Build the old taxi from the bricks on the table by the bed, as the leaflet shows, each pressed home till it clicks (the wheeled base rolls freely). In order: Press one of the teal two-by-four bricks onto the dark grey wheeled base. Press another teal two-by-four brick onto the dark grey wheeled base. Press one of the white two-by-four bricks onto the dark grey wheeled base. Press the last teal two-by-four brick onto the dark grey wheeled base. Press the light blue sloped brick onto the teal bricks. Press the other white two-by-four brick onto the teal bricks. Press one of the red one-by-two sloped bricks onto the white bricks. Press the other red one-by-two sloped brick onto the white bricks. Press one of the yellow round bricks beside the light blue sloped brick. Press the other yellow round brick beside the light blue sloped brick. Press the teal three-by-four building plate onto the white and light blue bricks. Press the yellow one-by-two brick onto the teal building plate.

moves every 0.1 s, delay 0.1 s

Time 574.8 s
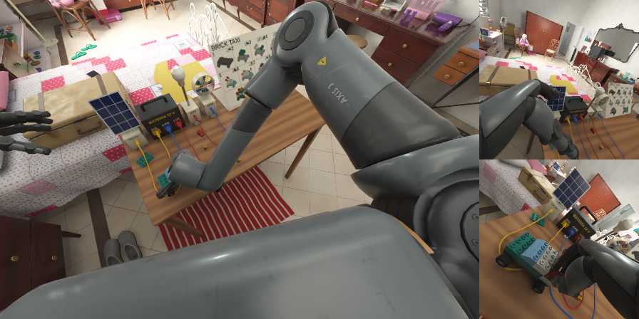C560 R456637317505599509441496581009t517536622i525562624m506562624r487542557e534535323 L387576311569559543553500415096t517513622i529394623m506393625r482393621e390538185

R500500500
R499501499e497499499
R499502499e497499499
R500502500e499501500
R501502499e500502500
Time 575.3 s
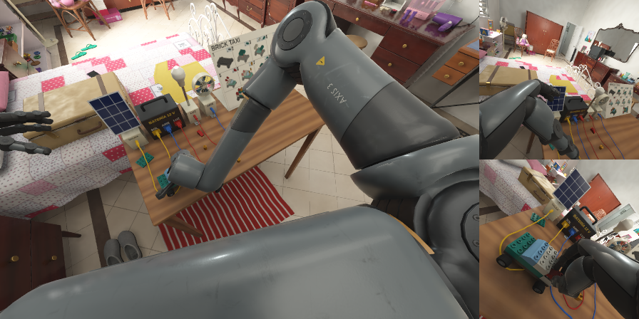C560 R456638316505599509441495581009t517536622i525562624m506562624r487542557e533535323 L387576311569559543553500415096t517513622i529394623m506393625r482393621e390538185

R501502499e498501499
R501502499t504529486i498481493m500484492r500501499
R501503498500500498500
R501505499
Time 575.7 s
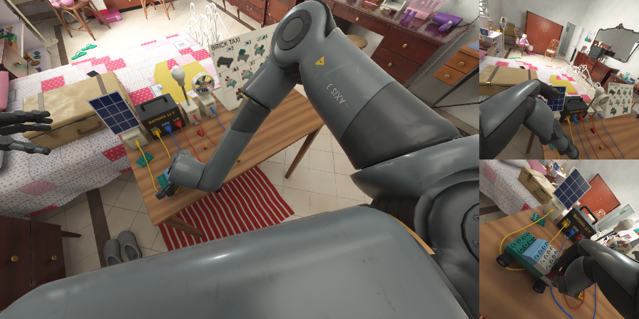C560 R456638316505599510441495581009t517536622i525562624m506562624r487542557e533535323 L387575311569559543553500415096t517513622i529394623m506393625r482393621e390538185

R502507498500500497500
R502508498
R502508498
R503508499
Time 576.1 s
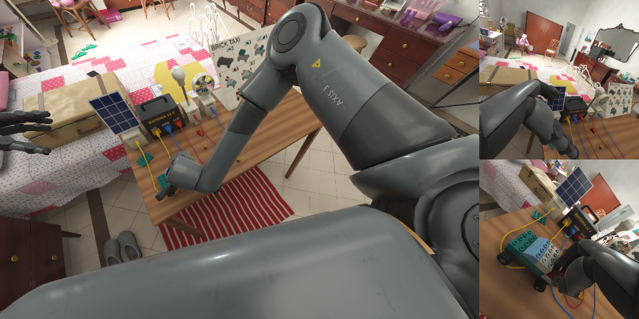C560 R455639316508599511441496581009t517536622i525562624m506562623r486543556e531536322 L387576312569559543553500415096t517513622i529394623m506393625r482393621e390538185

R504509499
hold
Rt504530485i499482493
hold
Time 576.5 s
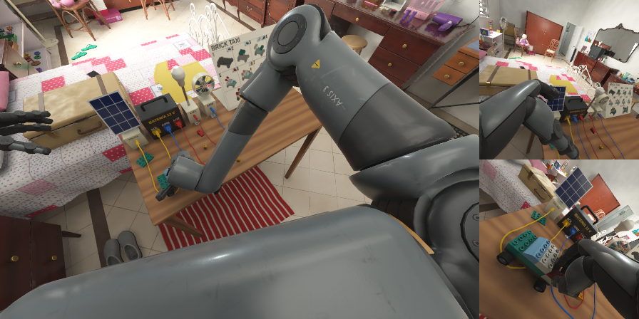C560 R456639317507599511441495581009t517536622i525562624m506562623r486543556e531536323 L387576312569559543553500415096t517513622i529394623m506393625r482393621e390538185

hold
R502505499
R500502500499500499500t503523490i499487496m500488495
R500501500t501508498i500495499m500496499
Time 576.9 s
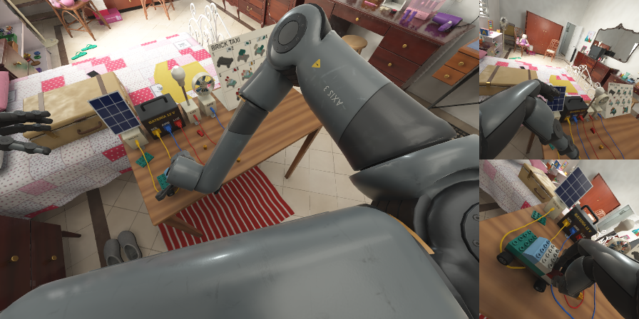C560 R456639316508599511441496581009t517536622i525562624m506562623r486543556e531535322 L387576312569559543553500415096t517513622i529394623m506393625r482393621e390538185

R501501500500500500500t500499500i500501500m500501500
Ri500501500m500501500
Rt500499500i500502500m500502500
Rt500498500i500502500m500502500
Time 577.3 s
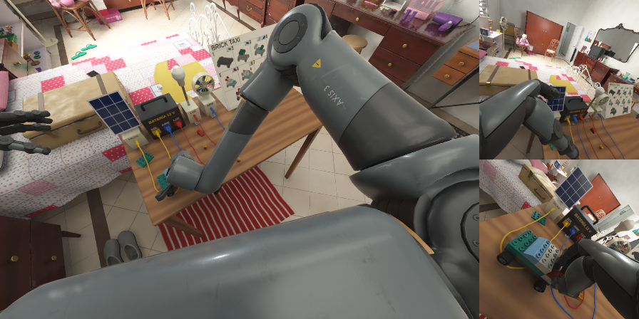C560 R456639316507599511441496581014t517534622i525564624m506564624r486543556e532536322 L387575311569559543553500415096t517513622i529394623m506393625r482393621e390538185

Rt500498500i500503500m500502500
hold
R500499500i500503500
R500491501m500499500
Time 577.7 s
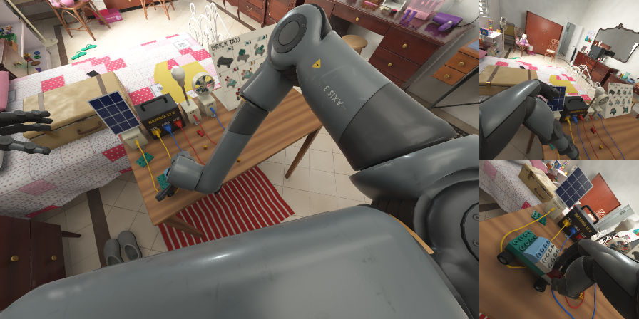C560 R456639316508599510441496581017t517532622i525566624m506566624r486543556e532536322 L387576311569559543553500415096t517513622i529394623m506393625r482393621e390538185

R500482501t500498500i500501500r500499502e504485500
R500475500500500501500t500496501i500499500m500501500r500499505e506480499
R500473500t500496501r500499505e506480498
R500476500t500496501r500499505
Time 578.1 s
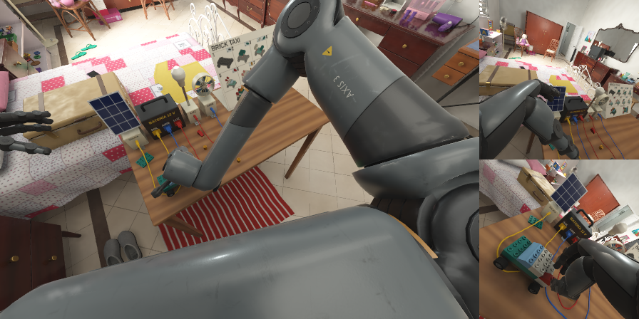C560 R456629316507599511441495581021t517529623i525567624m506566624r487542560e534528322 L387576312569559543553500415096t517513622i529394623m506393625r482393621e390538185

R500481500r500499505
R500491500r500499505
R500497500i500501500
hold
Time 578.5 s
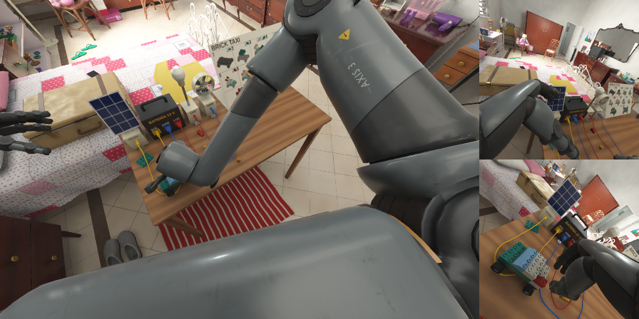C560 R456624316507599511441495581023t517527623i525566624m506567624r487540566e536525322 L387576311569559543553500415096t517513622i529394623m506393625r482393621e390538185

hold
B500500501
B500500508
B500500521
L499500499 B500500537
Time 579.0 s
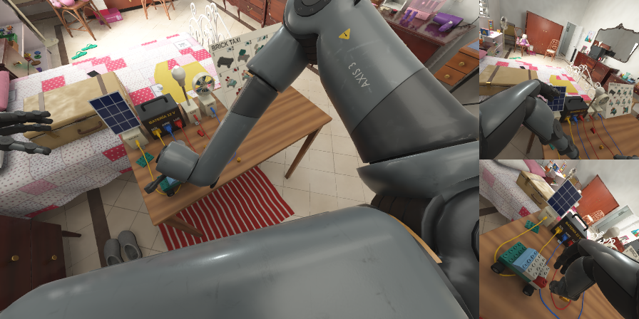C560 R456624316507599510441495581024t517527623i525567624m506567624r487540566e534525322 L387576311569559543553500415096t517513622i529394623m506393625r482393621e390538184

R499500499 B500500551
R498500498 L498500497 B500500561
B500500568
B500500572
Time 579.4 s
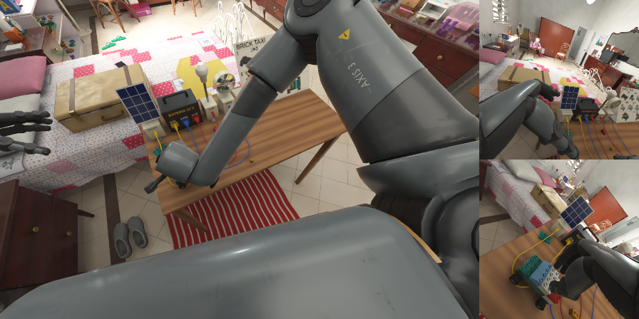C560 R455624316507599510441495581024t517527623i525567624m506567624r487540566e536525322 L387576311569559543553500415096t517513622i529394623m506393625r482393621e390538185

B500500573
B500500571
B500500565
B500500557
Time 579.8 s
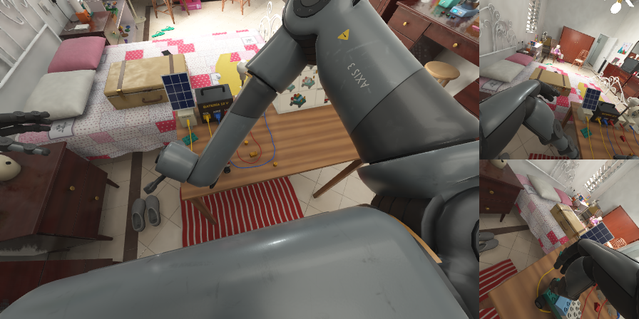C560 R455624316507599511441495581024t517527623i525567624m506567624r487540566e533525322 L387576311569559543553500415096t517513622i529394623m506393625r482393621e391538182

B500500546
B500500532
B500500517
R502500501 L502500502
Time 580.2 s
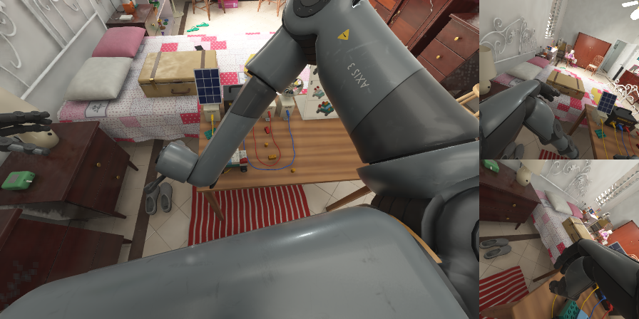C560 R455624316507599511441495581024t517527623i525567624m506567624r487540566e535525322 L387576311569559543553500415096t517513622i529394623m506393625r482393621e391538185

hold
R501500501
hold
L500500500
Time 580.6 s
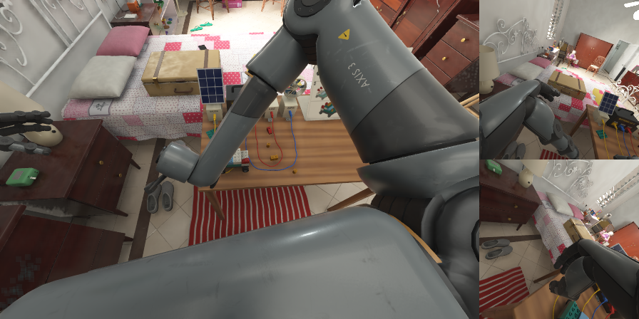C560 R456624316507599511441495581024t517527623i525567624m506567624r487540566e536525322 L387576311569559543553500415096t517513622i529394623m506393625r482393621e390538185

hold
hold
R511500508504499494500
R523499517508497488500t500498500i500502500m500502500
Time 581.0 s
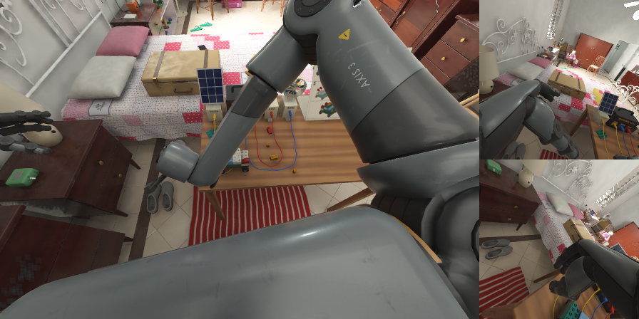C560 R456624317508599511441495581024t517527623i525567624m506567624r487540566e536524322 L387576312569559543553500415096t517513622i529394623m506393625r482393621e390538185

R531499523512495484500e499484495
R537500527514494482500e496483493
R539500529515492481500e498484494
R540501530515489482500e502487496
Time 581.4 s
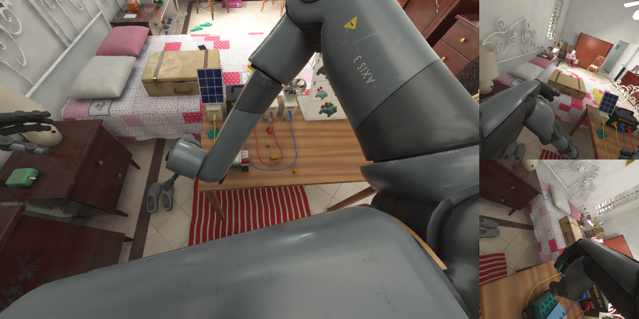C560 R471624328529590531434496575027t517525623i526569624m506569624r487540566e535517319 L387576312569559543553500415096t517513622i529394623m506393625r482393621e390538185

R540502531515486484500
R540504531514483487500e523502507
R541505531512480490500e544513514
R542506531509477492500e563516514
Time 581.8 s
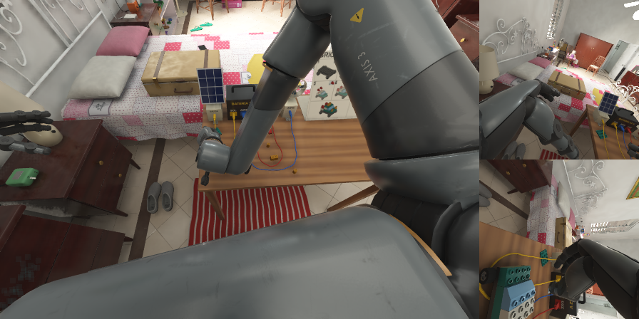C560 R489625343537573558418496557028t517525623i526569624m506569624r487540566e546518322 L387576312569559543553500415096t517513622i529394623m506393625r482393621e390538185

R541507532506475496500e576515507
R540507532502474499500e585515495
R539507532497473501500e590516482
R536506531493474501500e587521472
